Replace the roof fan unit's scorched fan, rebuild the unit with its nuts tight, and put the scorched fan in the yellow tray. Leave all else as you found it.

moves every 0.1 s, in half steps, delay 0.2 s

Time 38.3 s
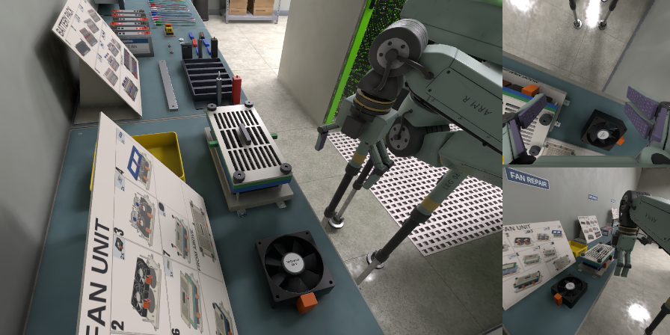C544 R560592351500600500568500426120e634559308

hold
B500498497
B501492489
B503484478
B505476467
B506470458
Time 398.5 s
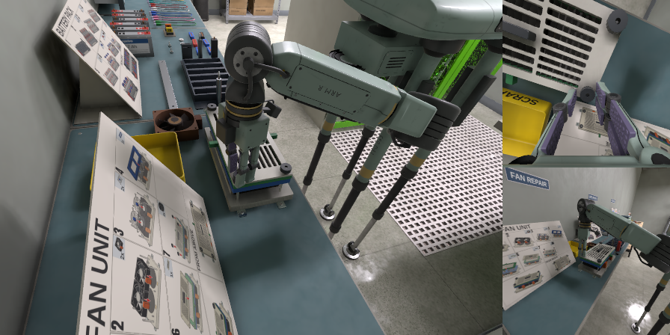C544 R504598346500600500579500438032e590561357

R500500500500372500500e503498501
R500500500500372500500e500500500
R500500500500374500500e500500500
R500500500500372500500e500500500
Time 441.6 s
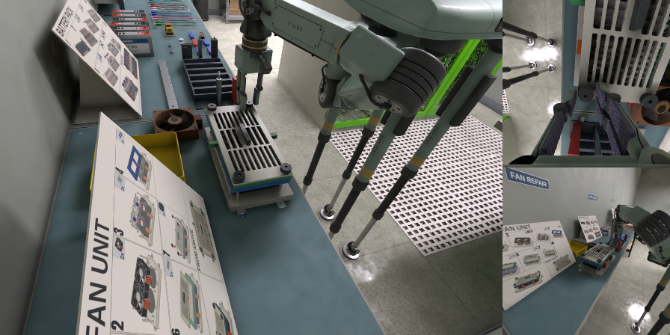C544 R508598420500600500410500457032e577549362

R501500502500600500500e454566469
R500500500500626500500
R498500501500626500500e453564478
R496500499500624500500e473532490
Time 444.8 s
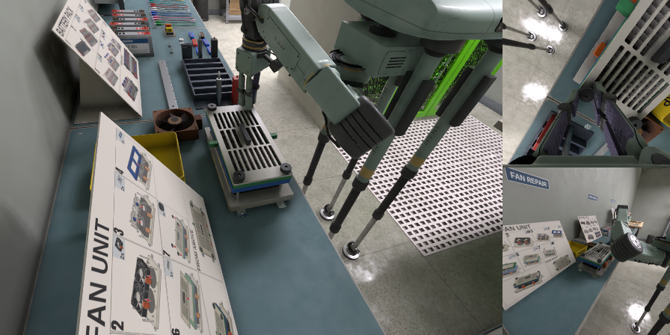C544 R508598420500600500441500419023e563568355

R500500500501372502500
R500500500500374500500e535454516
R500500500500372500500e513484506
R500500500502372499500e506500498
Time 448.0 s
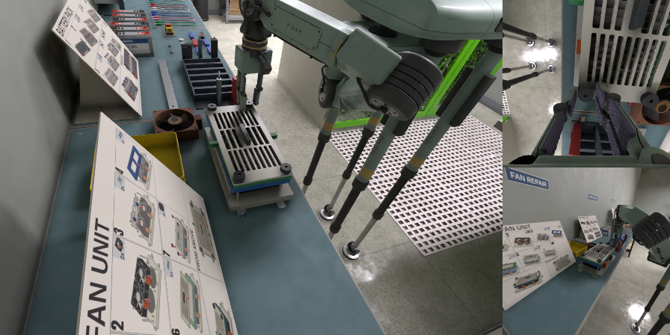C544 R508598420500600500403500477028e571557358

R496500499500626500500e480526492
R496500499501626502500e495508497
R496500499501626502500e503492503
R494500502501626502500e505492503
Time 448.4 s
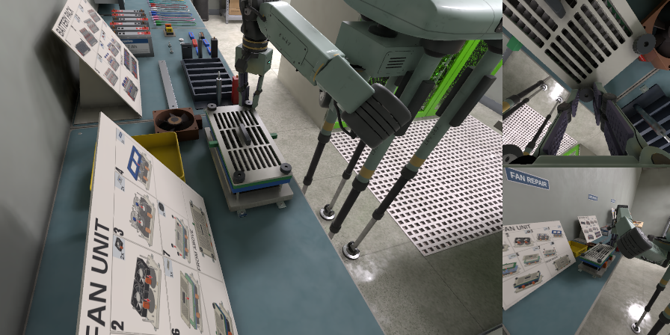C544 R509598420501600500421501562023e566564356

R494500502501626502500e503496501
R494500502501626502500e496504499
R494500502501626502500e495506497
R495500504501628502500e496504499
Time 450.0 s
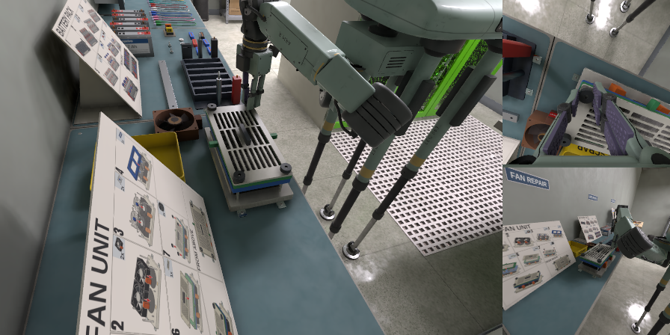C544 R509598420501600500549500413023e566564356

R496500501500576500500e496502499
R498500501500552500500e503494501
R498500501501528502500
hold
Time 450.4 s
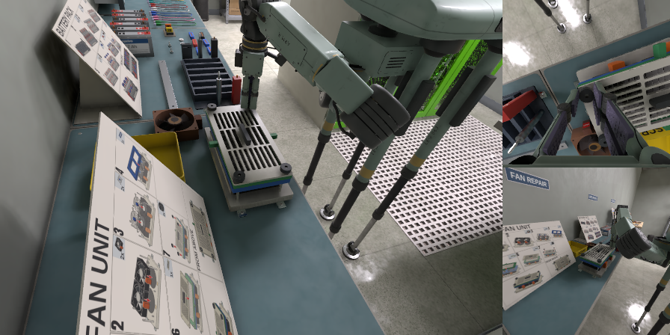C544 R508598420501600500489500401024e566564356

hold
R500500500500500500500
hold
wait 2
R500500500500500500514
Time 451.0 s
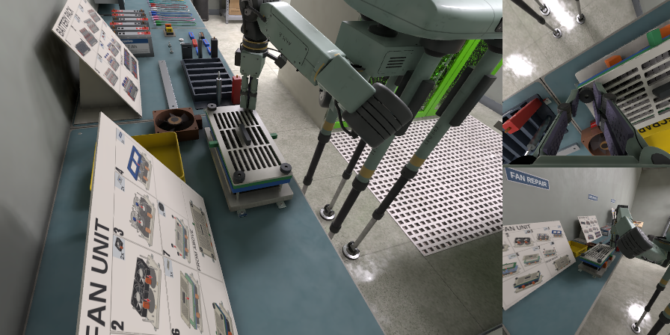C544 R509598420500600500481500402023e567564356

hold
hold
hold
hold
hold
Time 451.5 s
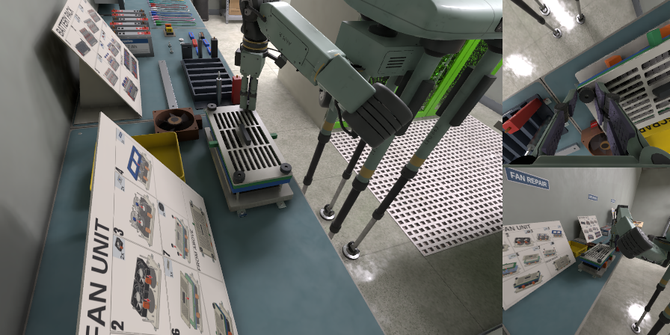C544 R509598420500600500481500402037e567564356

R500500500500498500500
R498486501500488500500
R496470501500472500500
R494464500500440500500
R491472497500406500500
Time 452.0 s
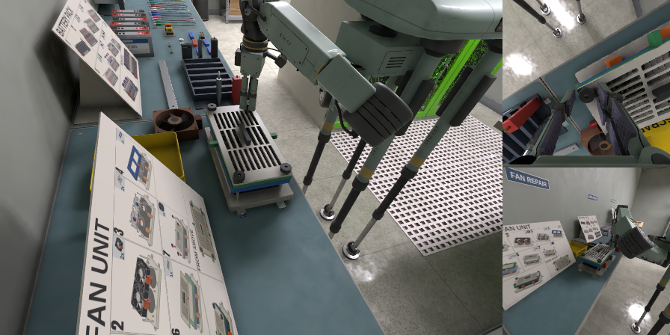C544 R508596420500600500487500401037e567561357

R485482494500384500500e521454520
R481486494500378500500e504476511
R479490494500380500500e491492505
R479492492500378500500e486498502
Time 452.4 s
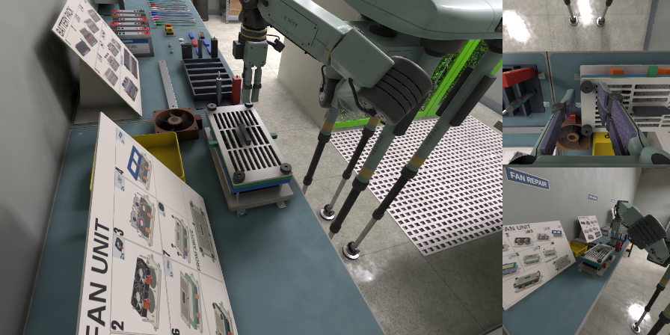C544 R506591419500600500551500414037e571552361

R479494492500376500500e483504499
R476496491500378500500e483504499
R476496491500380500500e484504501
R477496493500380500500e484504501
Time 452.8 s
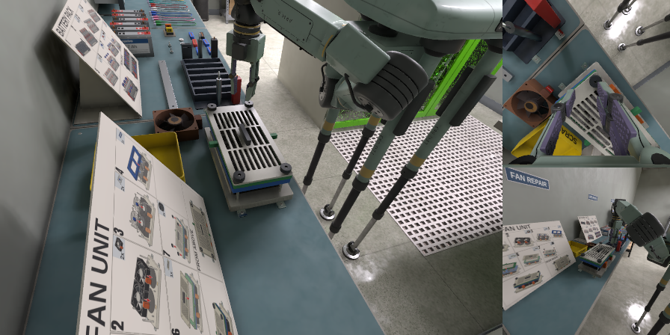C544 R502590418501600500599500483037e568551361

R477498493498378501500e484502501
R477500493498378501500e486500502
R478500490500378500500e491494505
R478500490500380500500e491496503
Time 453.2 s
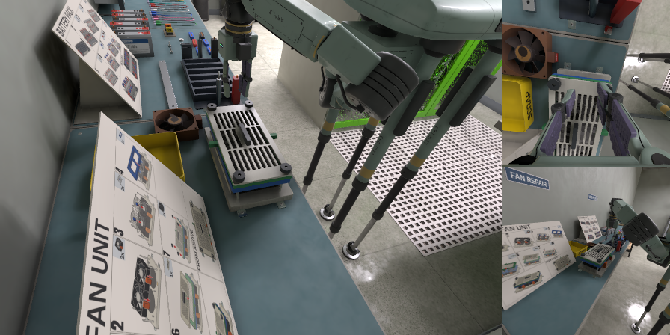C544 R497589416500600500578500563037e564552362

R477500493500376500500e485502501
R477502493500378500500e481508500
R477504493500378500500e489500504
R477502493498380501500e489498504
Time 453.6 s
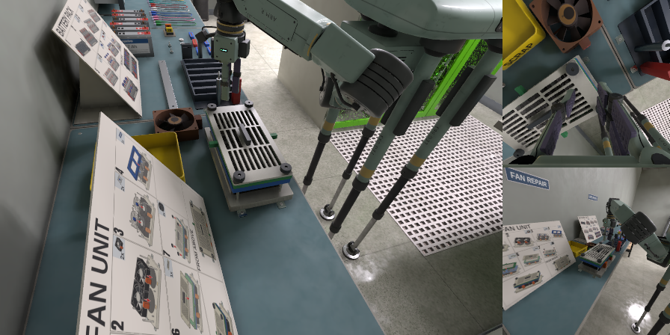C544 R492589414501600500503500600037e561552362

R479504492498380501500e486502502
R478506490500378500500e485508499
R479508492500378500500e488502502
R479508492500378500500e488502502
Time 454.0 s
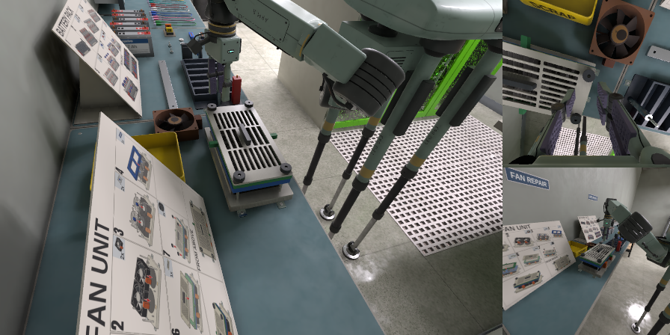C544 R487590413500600500427500569037e559552363

R481512494500380500500e487510498
R484516495500380500500e497496503
R489520497498394501500e508480510
R496518499498418501500e505494503
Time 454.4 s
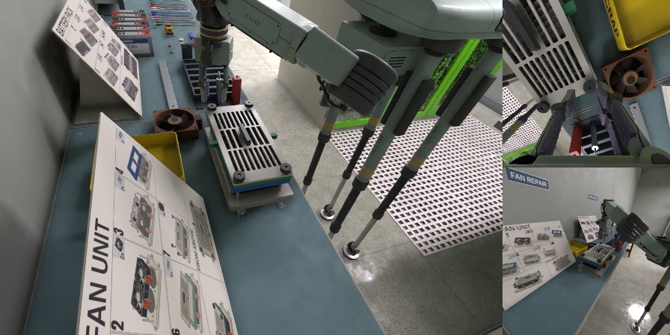C544 R483592411500600501401501490037e557552363

R500520500501452502500e497518491
R499526498
R500522500500496500500
hold
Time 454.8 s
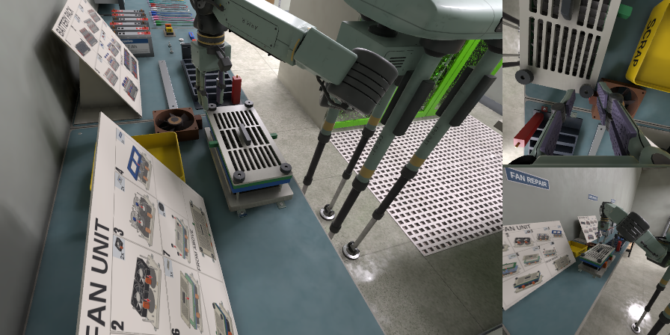C544 R482596411500600500418500443037e557553363

hold
hold
R499500498500550500475
R500500500500600500500
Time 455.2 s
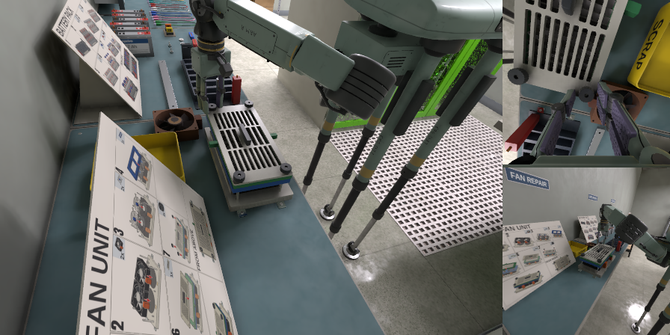C544 R482598411500600500418500443037e557554363

R498500501500624500500e469560483
R500500500500626500500e473550488
R500500500500626500500e485526494
R496500499501624502500e500498500
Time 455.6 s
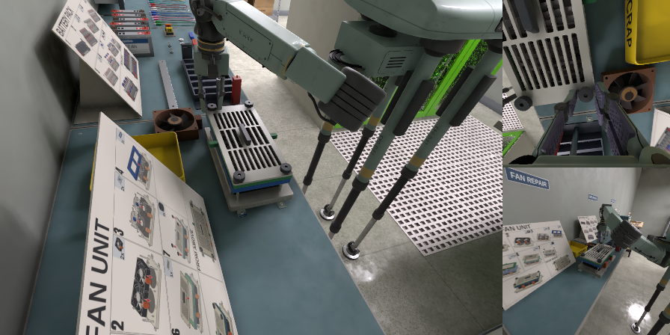C544 R483598411500600500400500506025e552563360

R496500499501626502500e498500501
R496500499501626502500e498500501
R494500500501628502500e503494501
R494500502501624502500e498500501
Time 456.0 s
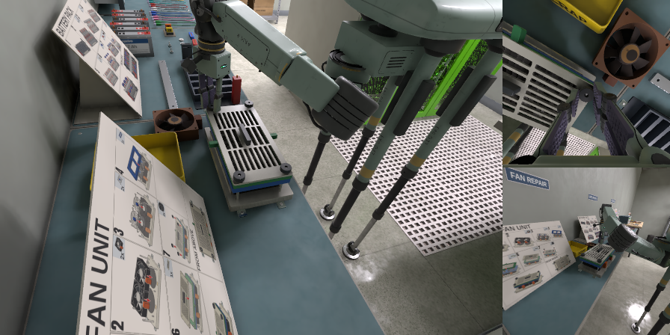C544 R483598411501600500442500581023e552564359

R494500502501624502500e500500500
R494500502501628502500e497506499
R495500504501626502500e498502501
R495500504501626502500e503496501
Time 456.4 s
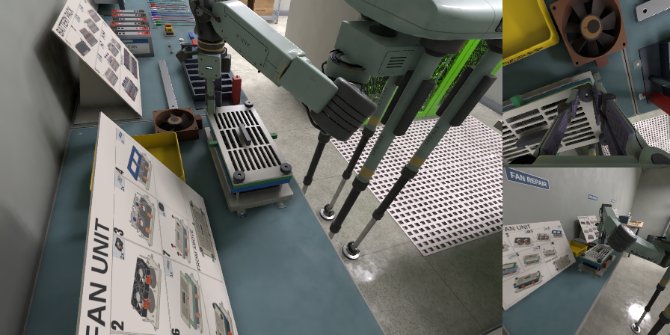C544 R483598410501600500526500597023e551564359

R495500504503626501500e500500500
R496500506503626501500e500500500
R497500505503624501500e503494501
R497500505503626501500e498500501
